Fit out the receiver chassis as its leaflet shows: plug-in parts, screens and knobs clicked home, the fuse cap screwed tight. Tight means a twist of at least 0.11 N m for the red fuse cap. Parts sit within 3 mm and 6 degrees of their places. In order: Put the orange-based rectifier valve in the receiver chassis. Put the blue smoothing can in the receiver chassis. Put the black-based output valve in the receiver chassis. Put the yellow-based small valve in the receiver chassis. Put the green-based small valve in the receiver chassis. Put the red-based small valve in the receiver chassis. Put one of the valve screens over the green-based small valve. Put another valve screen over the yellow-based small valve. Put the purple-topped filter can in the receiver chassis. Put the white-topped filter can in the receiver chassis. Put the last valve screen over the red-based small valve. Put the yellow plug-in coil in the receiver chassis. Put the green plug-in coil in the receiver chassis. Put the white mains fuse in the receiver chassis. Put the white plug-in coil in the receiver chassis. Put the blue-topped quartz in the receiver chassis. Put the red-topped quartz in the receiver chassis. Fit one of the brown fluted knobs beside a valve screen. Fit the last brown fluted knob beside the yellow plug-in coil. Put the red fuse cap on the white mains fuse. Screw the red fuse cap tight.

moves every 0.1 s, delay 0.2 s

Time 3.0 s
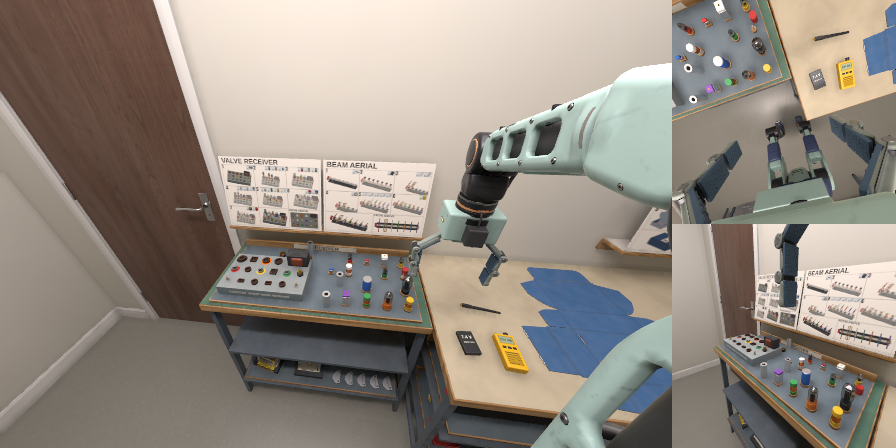C533 R563598341500600500598500482138e541507259

hold
B501501500
B502505501
B504509501
B506514502
B508518503
B510522503
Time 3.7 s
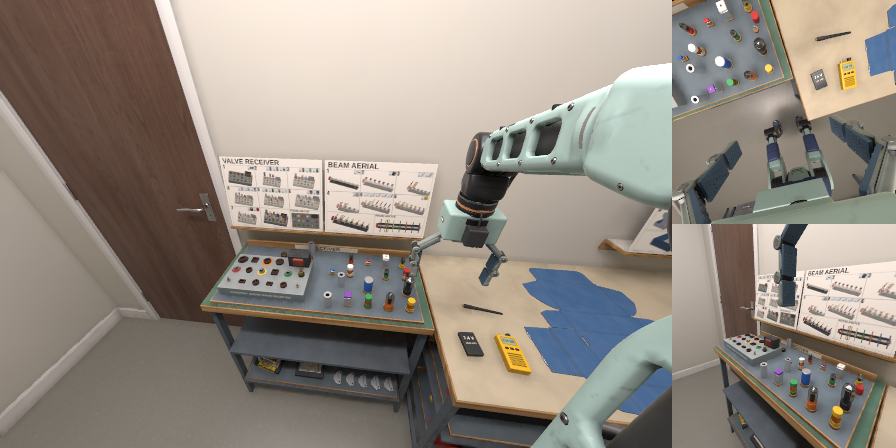C533 R563598341500600500598500482138e540507260

B511526504
B513529504
B514531505
B515534505
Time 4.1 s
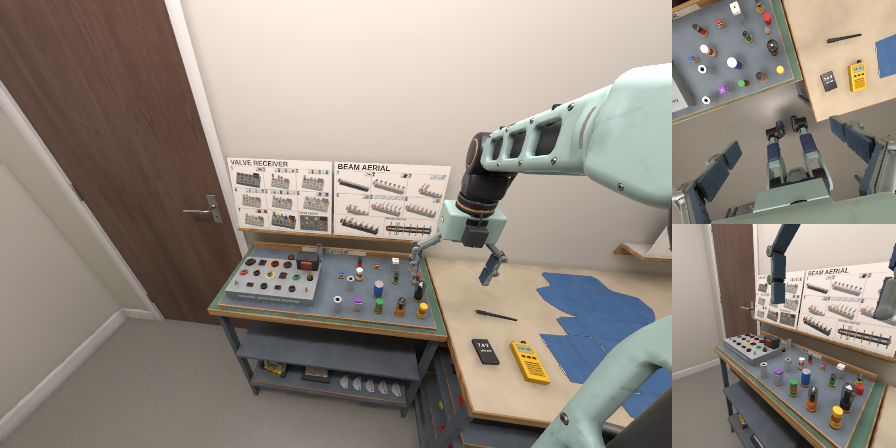C533 R563598341500600500598500482138e539507260

B515536505
B516537505
B517537505
B517537506
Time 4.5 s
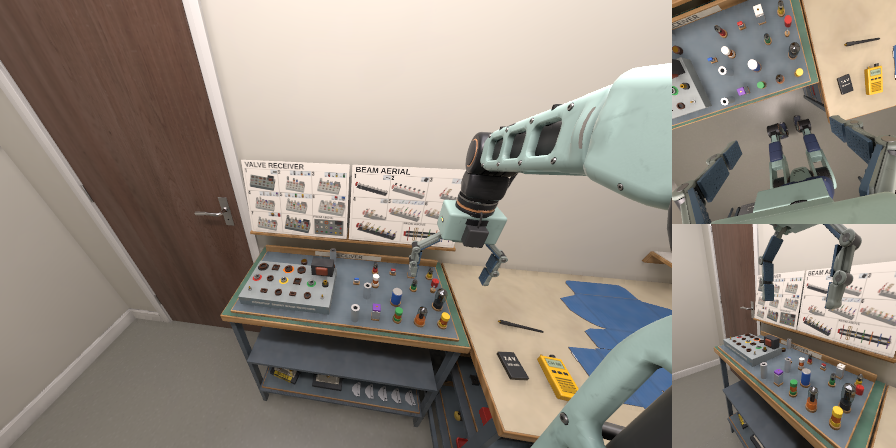C533 R563598341500600500598500482138e539507260

B516537506
B515536505
B515535505
B514532505
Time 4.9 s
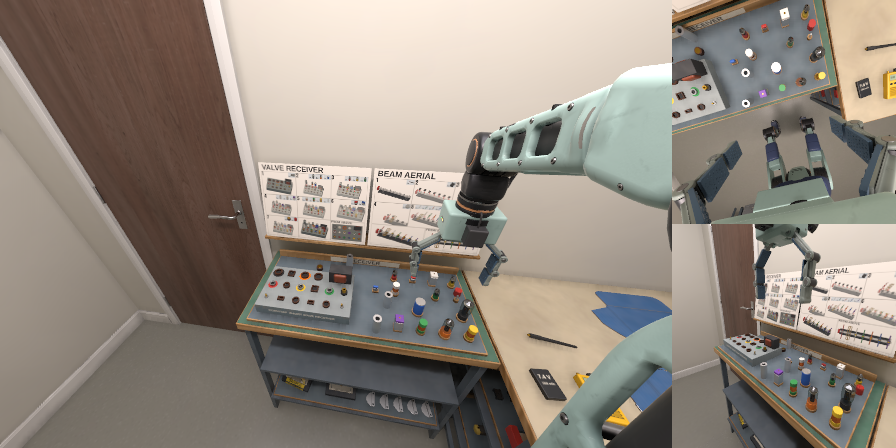C533 R563598341500600500598500482138e539507260

B513529504
B512526503
B510522503
B508519503
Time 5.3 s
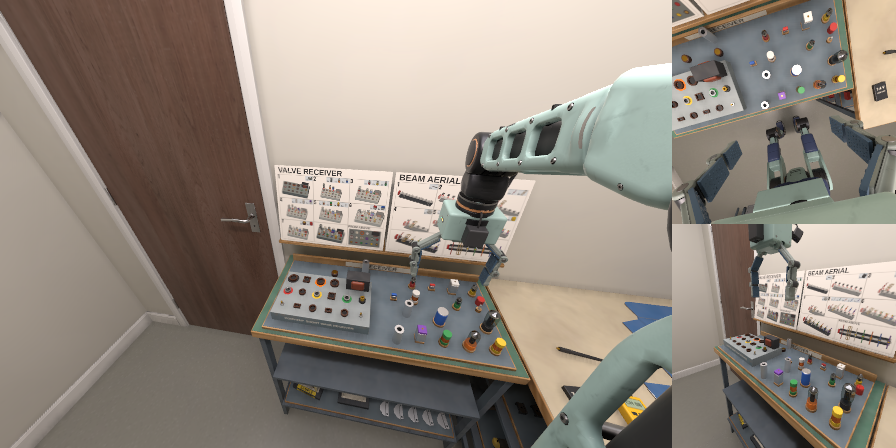C533 R563598341500600500598500482138e540507260

B506514503
B505510502
B503506501
hold
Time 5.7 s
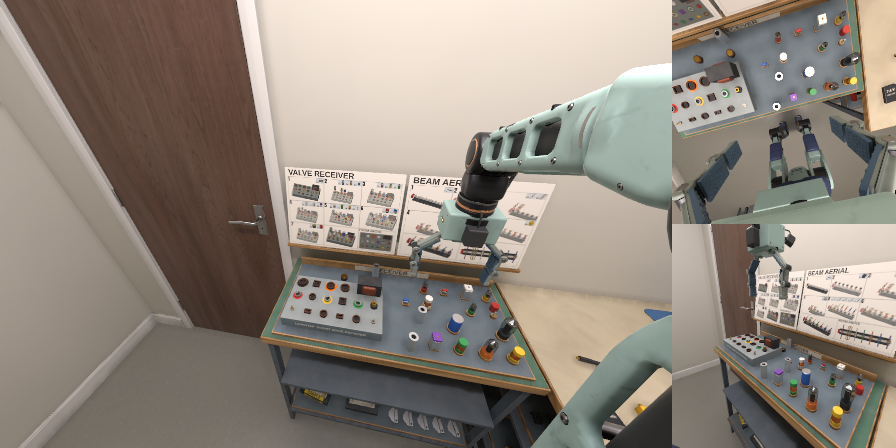C533 R563598341500600500598500482138e541507259

hold
hold
hold
hold
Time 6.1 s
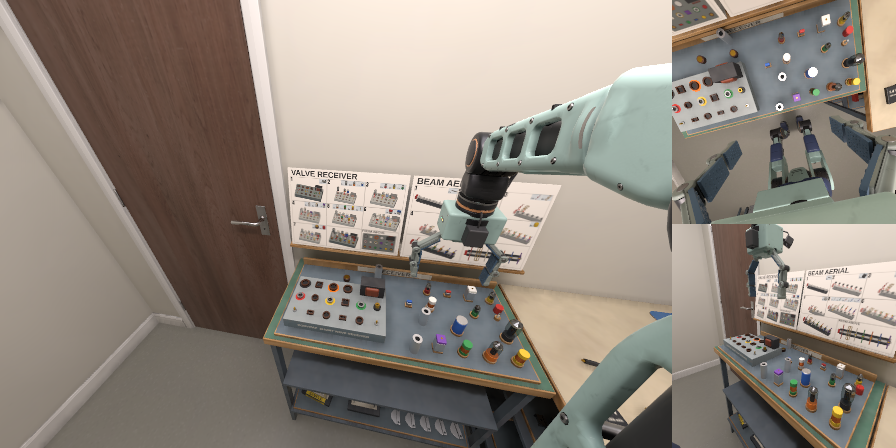C533 R563598341500600500598500482138e541507259

R504498499
R510498499
R519505498
R526515498500500500460
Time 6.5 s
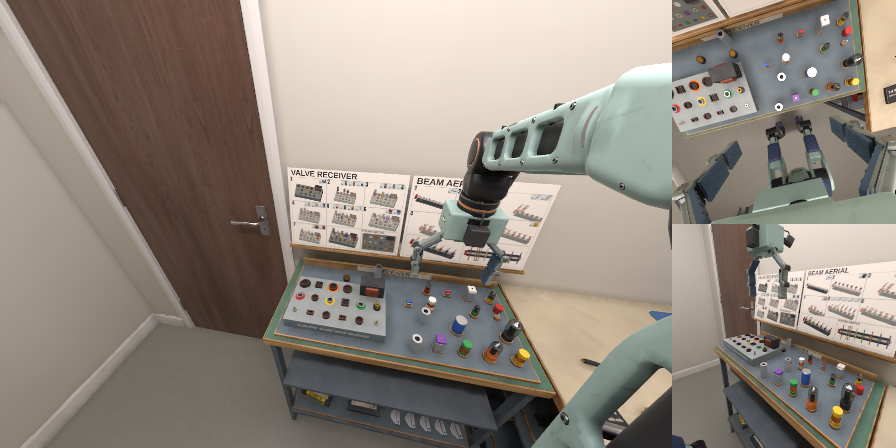C533 R565597341500600500598500482138e541507259

R533524497500500500460
R537529496500500500460
R539530496500500500460
R539530496500500499460
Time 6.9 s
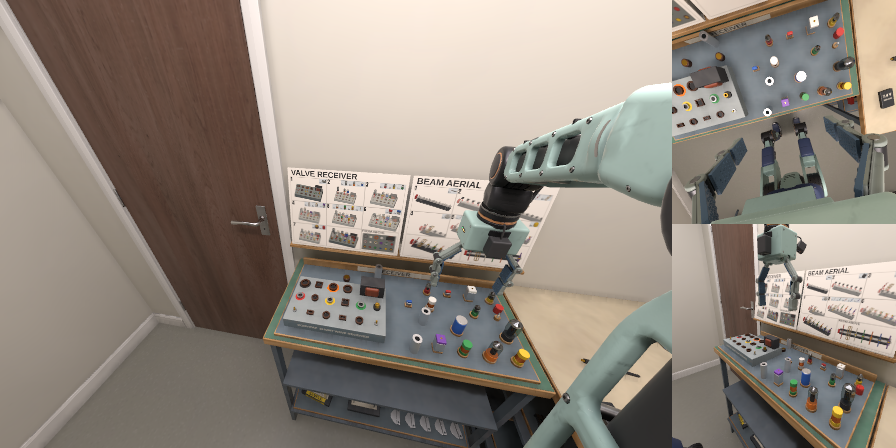C533 R579607340500600500598500482112e546508264

R539531495500501499460
R539533495500501500462
R537534496
R534535497
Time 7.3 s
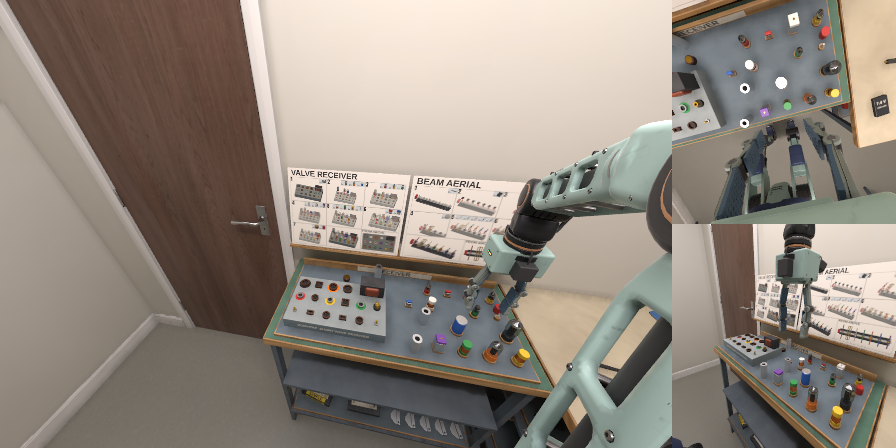C533 R596620338499600500598501481054e555511272

R531537497
R528539497
R520536498
R514532498
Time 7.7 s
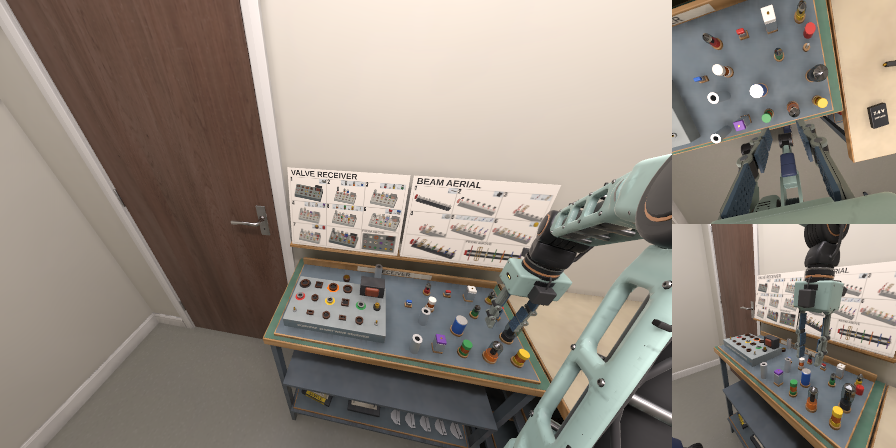C533 R609636336499600500598501481045e566517280

R507522499
R502514499
R500506500
hold
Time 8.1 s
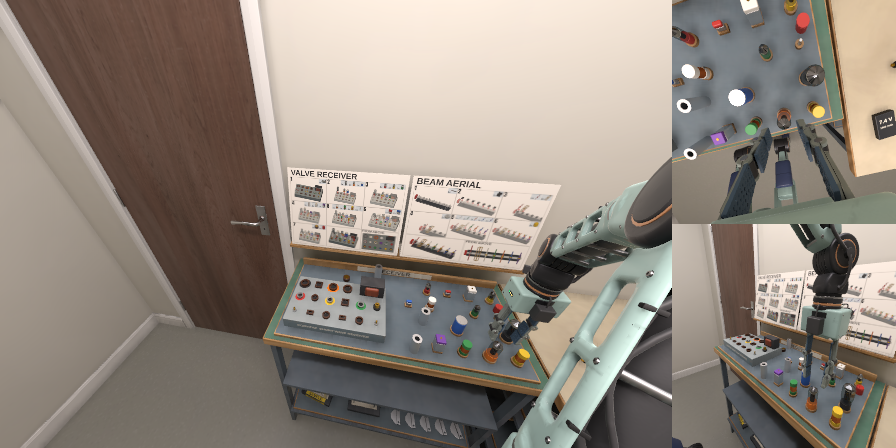C533 R613647336499600500598501481045e572521284

hold
hold
R500510501
R500521502
R500529502
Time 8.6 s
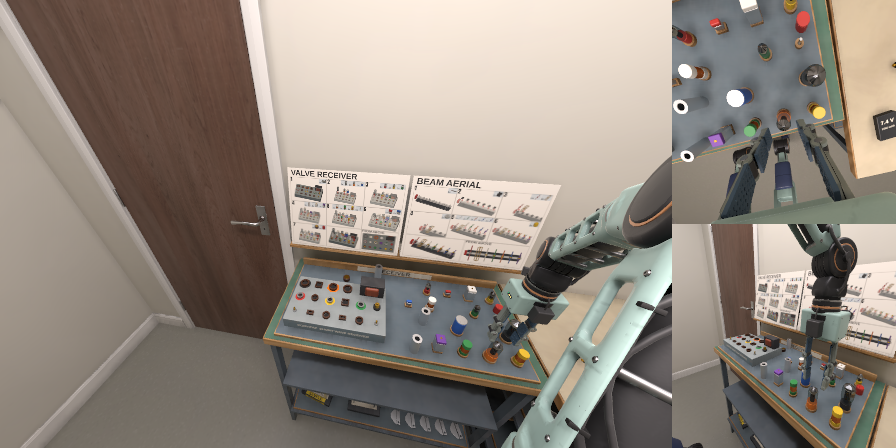C533 R614648336500600500598500481045e572521285

R500530501500500500491
R500524500
R500516500
R500507500
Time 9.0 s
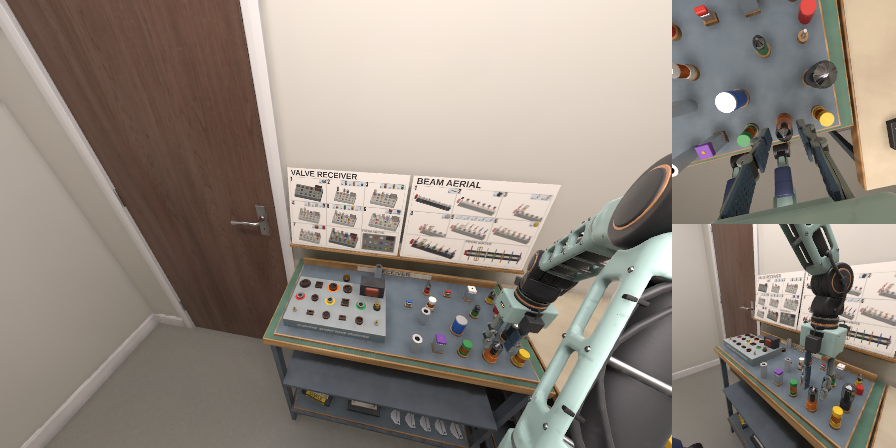C533 R613660336499600499598501481039e577527291

R500502500
hold
R500500500500500500486
hold
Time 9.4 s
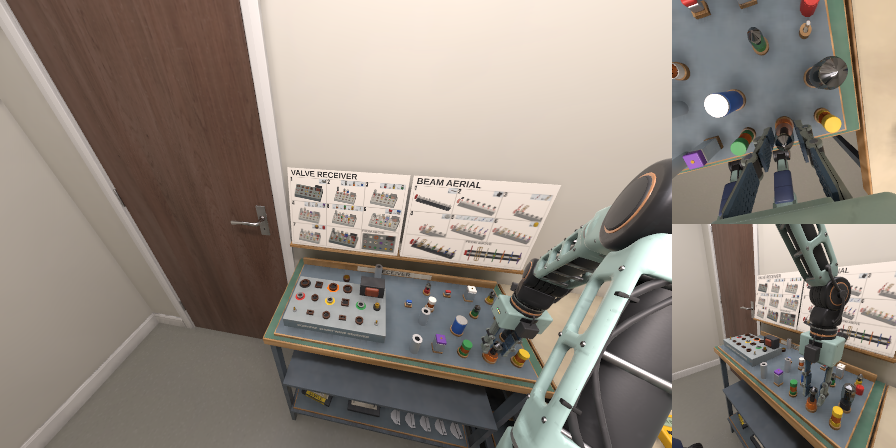C533 R613663336500600500598500481036e578528291

hold
hold
hold
R500500500500500500494
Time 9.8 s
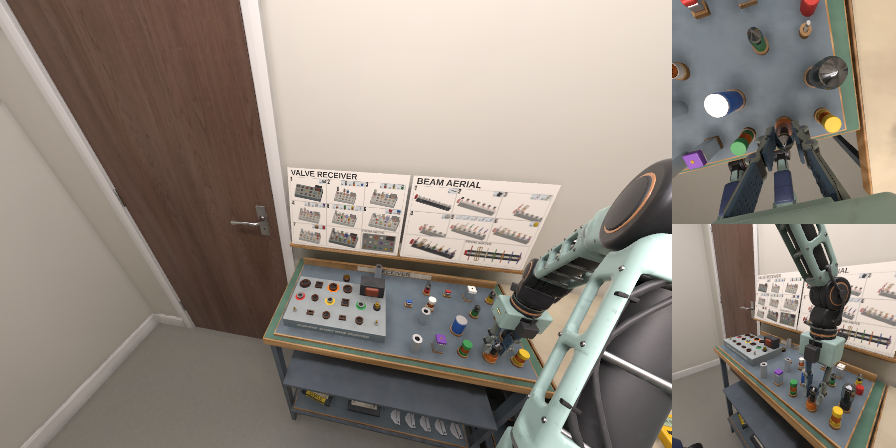C533 R613663336500600500598500481028e578528291

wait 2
R500493500
R500485500
R497475502
R492469504
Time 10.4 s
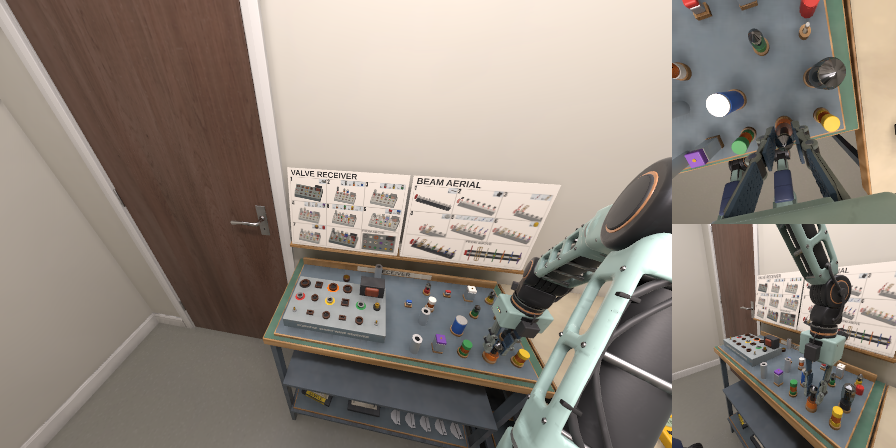C533 R613660336500600500598500481027e576526290

R482467509500500500500
R473472513
R464478518
R457483521
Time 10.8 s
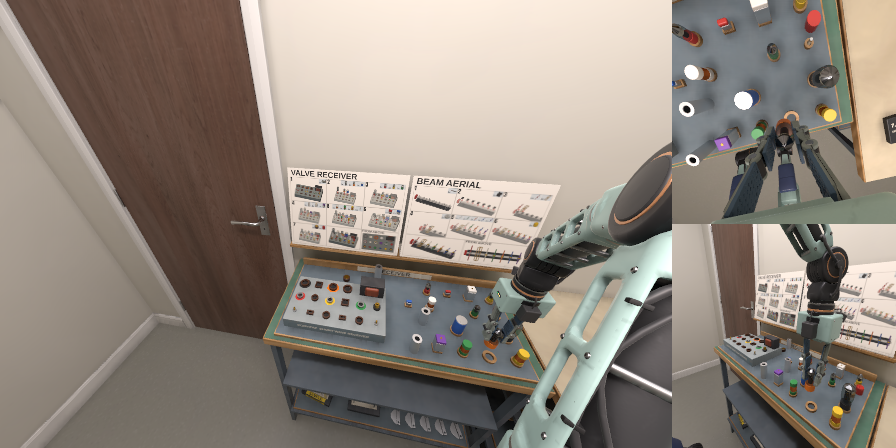C533 R606647340500600500598500481027e568520286

R452488523
R452491523
R451493524
R451494524
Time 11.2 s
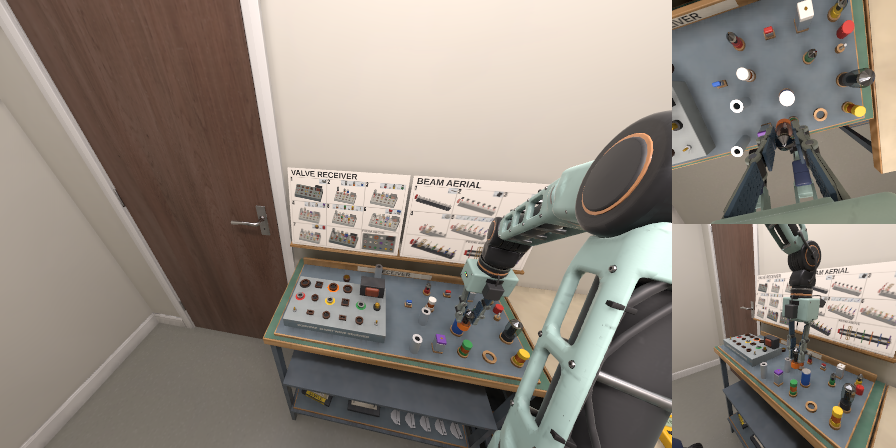C533 R587641350500600500598500481027e559517287

R451496524
R451496524
R451495525
R451495524
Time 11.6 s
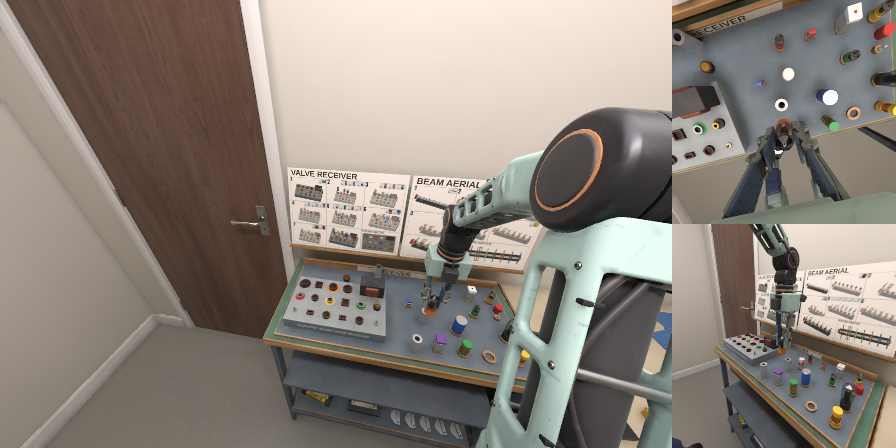C533 R565639360500600500598500481027e552518291

R451495523e488506513
R450495524e488507514
R451495524
R451496524
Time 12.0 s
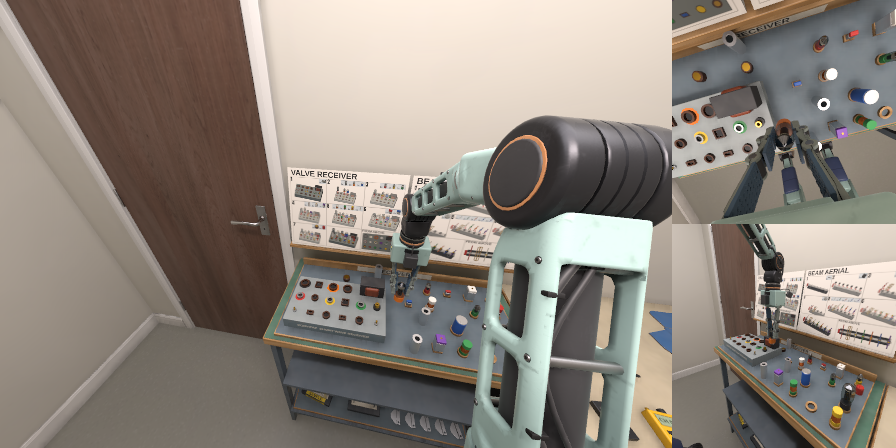C533 R547637369500600500598500481027e547519295

R450496524
R451496524
R452498524
R452502524
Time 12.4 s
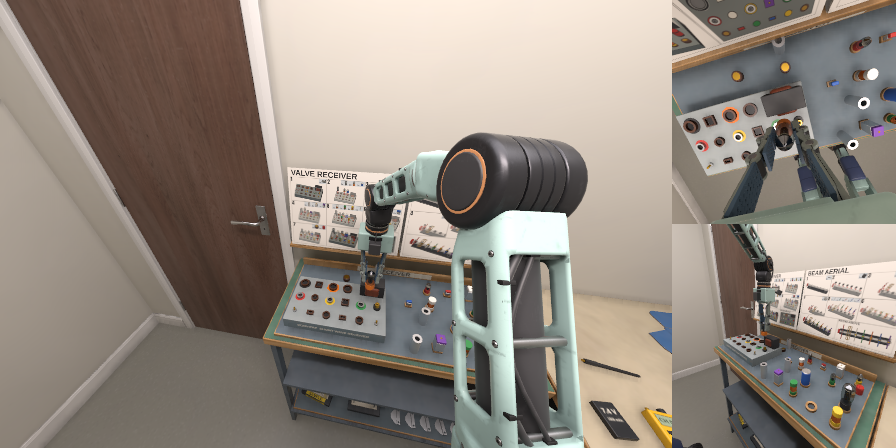C533 R523635381500600499598500481027e538526305

R454508523
R459515520
R469523515501500500500
R480528510
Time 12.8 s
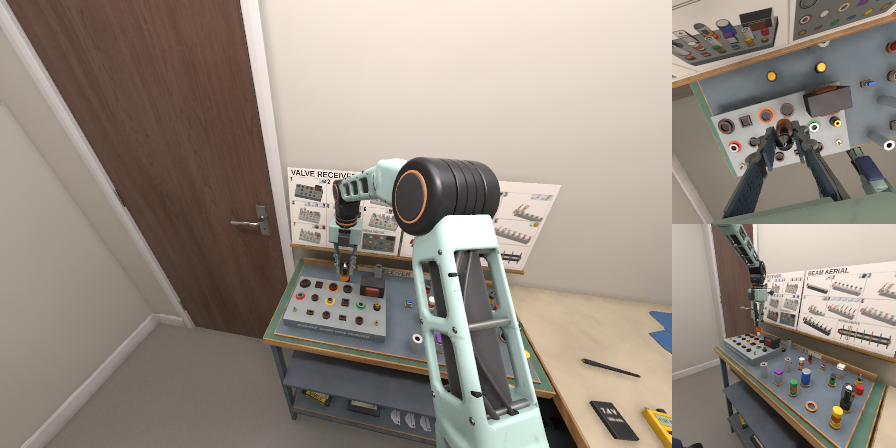C533 R503638391500600499598500481027e529535315

R491523505
R498516501
R500508499
hold
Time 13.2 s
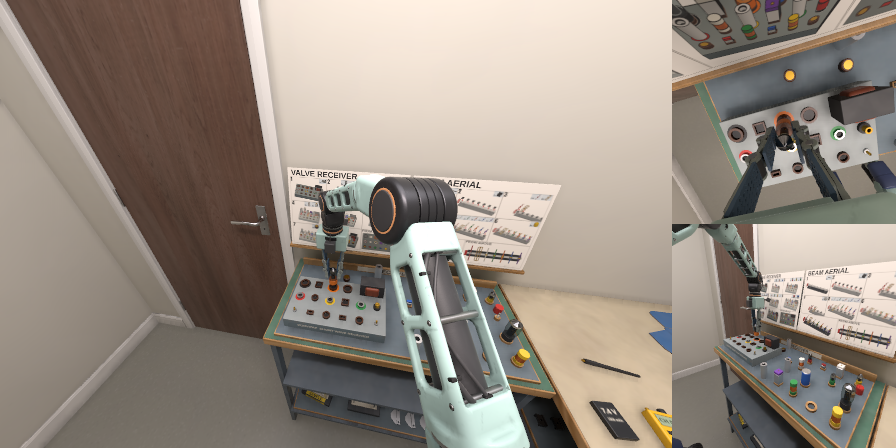C533 R497648394500600500598500481027e525541319

hold
R500502500
R500505499
R500508499
R500508500
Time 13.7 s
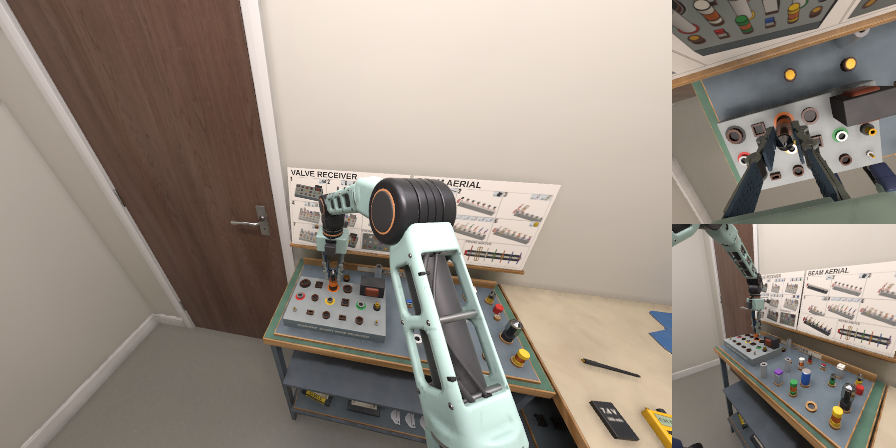C533 R497649394500600500598500481027e525542320

R500508500
R500511500
R500514500
R500515500
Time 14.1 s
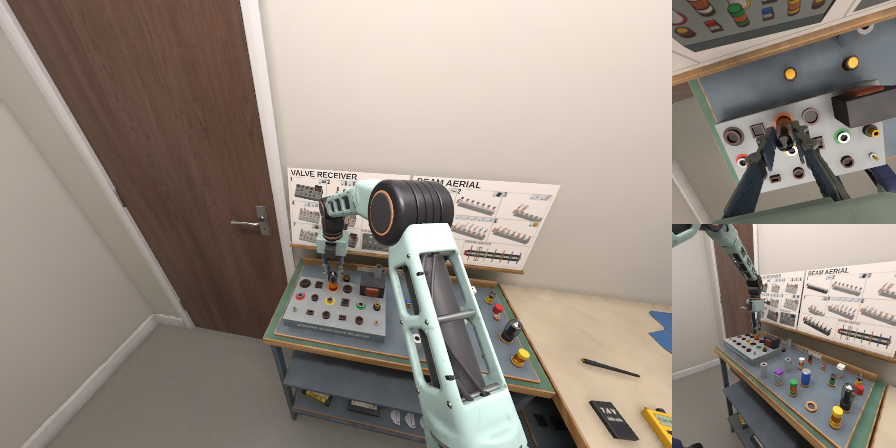C533 R497651394500600500598500481027e525542321

R500513499
hold
hold
R500506499
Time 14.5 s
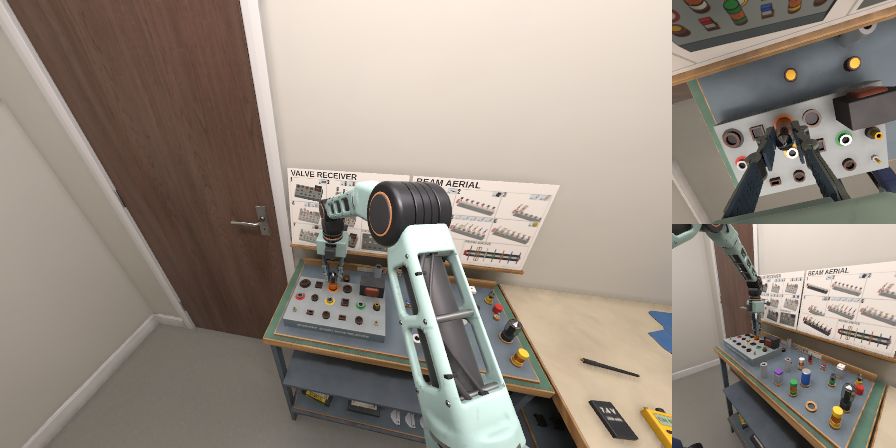C533 R497652395500600501598500481027e524543321

R500500500
R500499500
hold
hold
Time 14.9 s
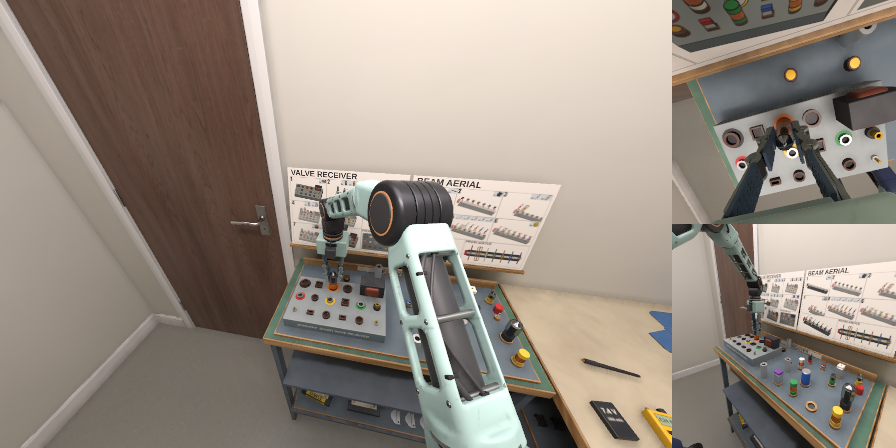C533 R498651394500600500598500481027e525542320

R500499500500500500510
R500499500500500500509
hold
hold
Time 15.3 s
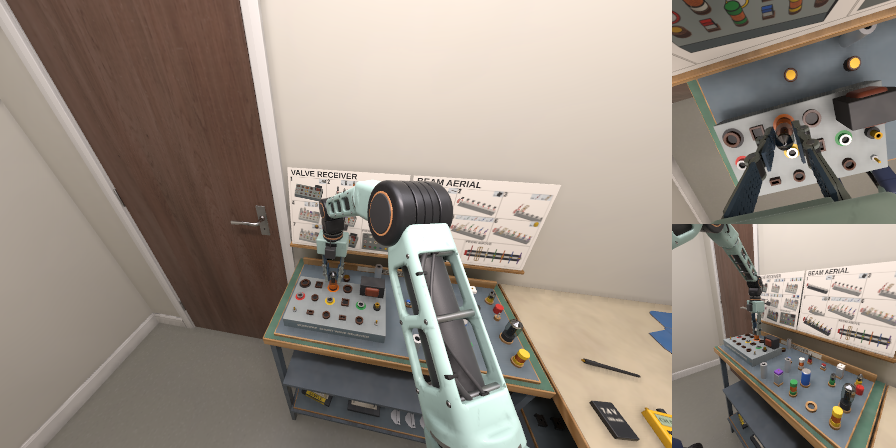C533 R497651394500600500598500481037e525542320

hold
hold
R500492500
R500483500
R500472500
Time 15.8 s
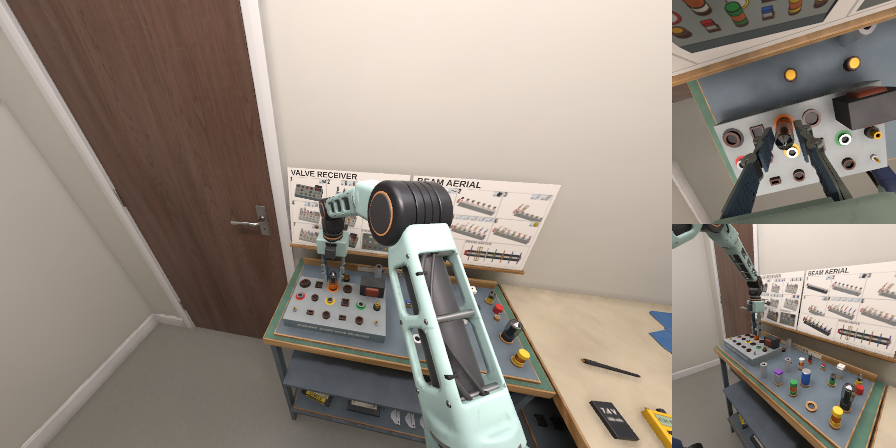C533 R498650394500600500598500481037e525542320

R502467499
R509473497
R519483493
R533494489499503500500
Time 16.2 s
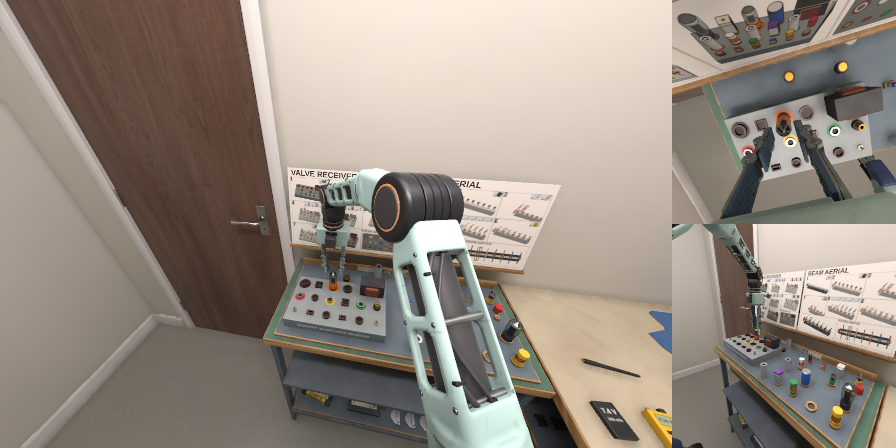C533 R499638393500600501598500481037e526537316

R543500485499506500513
R549504483500510500500
R551505482500513500500
R551505481500514500500
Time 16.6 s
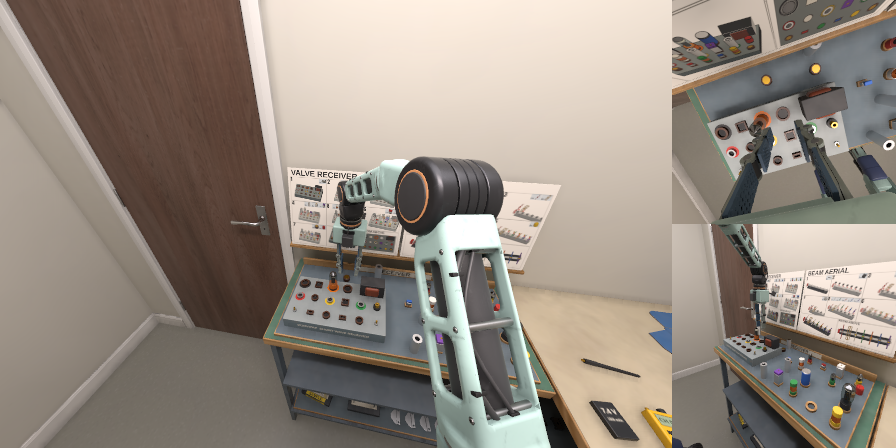C533 R516637387500600500596500473049e534530310

R552505481499514500500
R553505481499514500500e521491488
R551505482500513499500
R551505482500514499500
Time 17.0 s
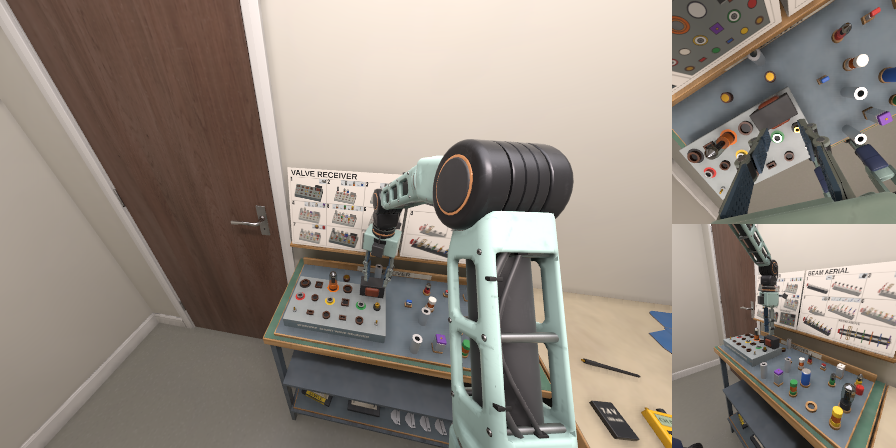C533 R539640379499600500588501453050e542525304

R551505482499514500500
R553505482499514500500
R553505481500514499500
R551505481500514499500
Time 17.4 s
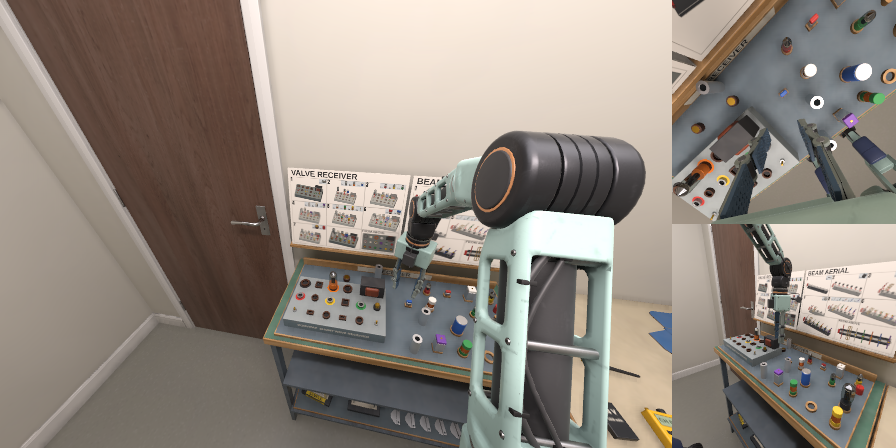C533 R561642371499600500576501435050e550523300

R551506481500514500500
R551508483500512500500
R549510483500510499500
R542514485499507499500
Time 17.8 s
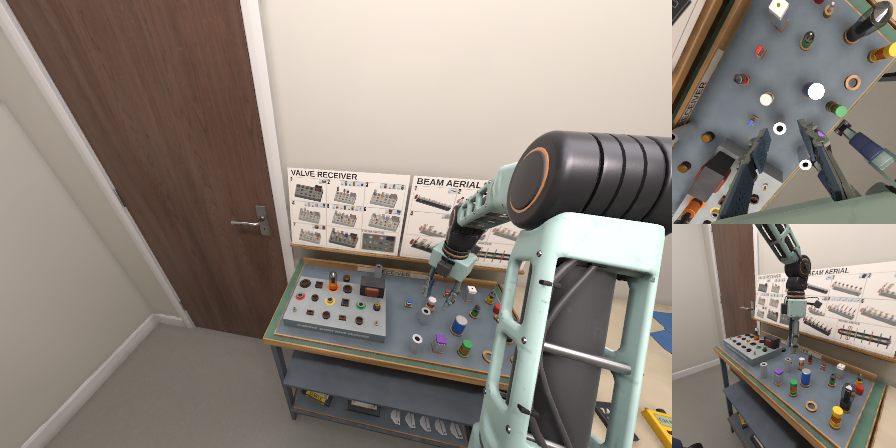C533 R584645363499600501562501421050e557523297

R533518488
R519517493500501500500
R508513496
R502507499
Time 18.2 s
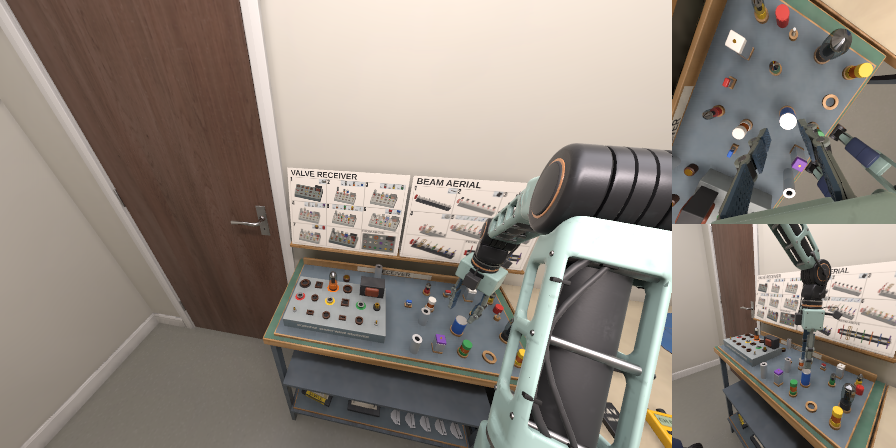C533 R598651357499600500556500417050e564526299

hold
hold
hold
R500507500
R501516500
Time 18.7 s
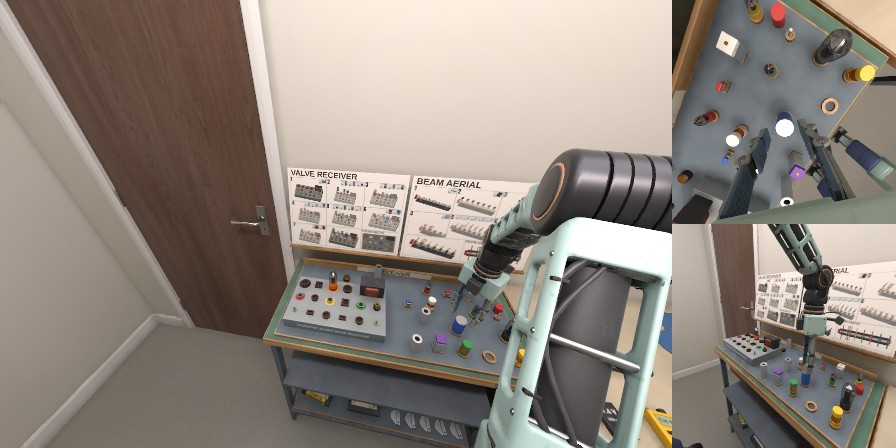C533 R599653357500600500556500417050e565527300

R501522499
R500522499500500500491
R500517500
R499512500
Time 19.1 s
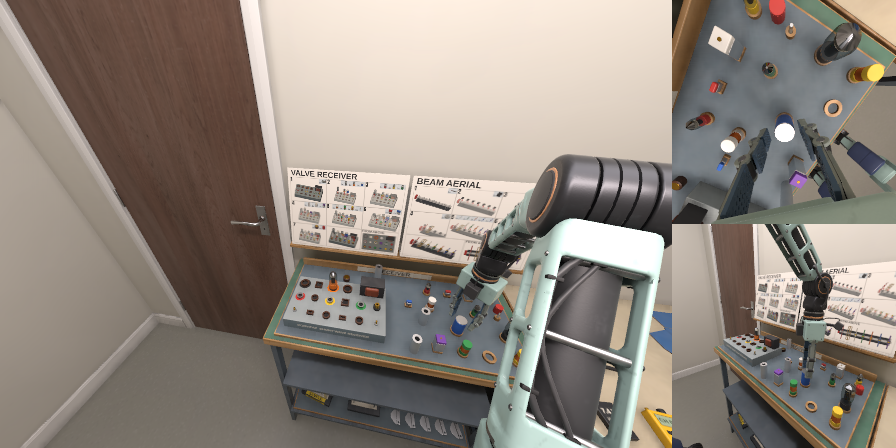C533 R599660357500600500556500417050e567531303

R500505501
hold
R500500500
R500500499500500500481
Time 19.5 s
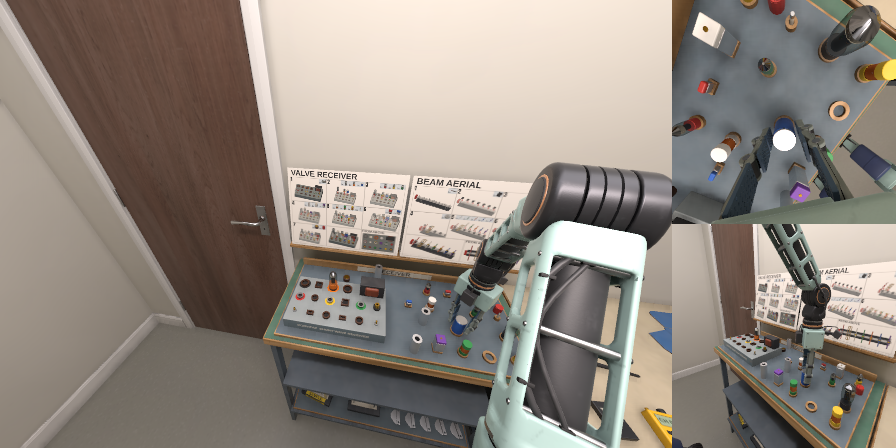C533 R599664357500600500556500417041e567532305

hold
R500500500
hold
hold
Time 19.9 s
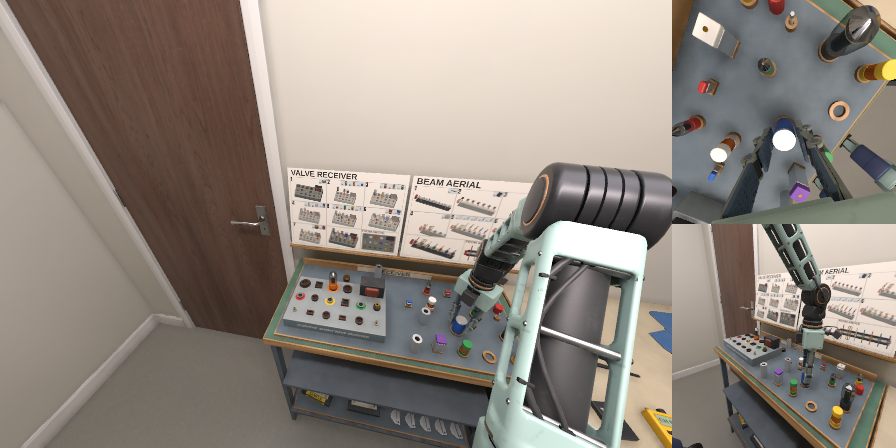C533 R599664357500600500556500417032e567532305

hold
hold
hold
R500494500
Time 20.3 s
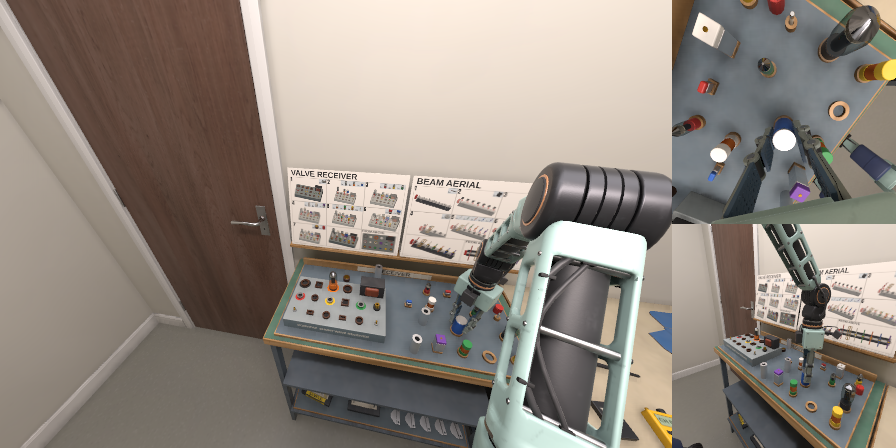C533 R599664357500600500556500417031e567532305

R500487500
R498477501
R494469503
R484467506
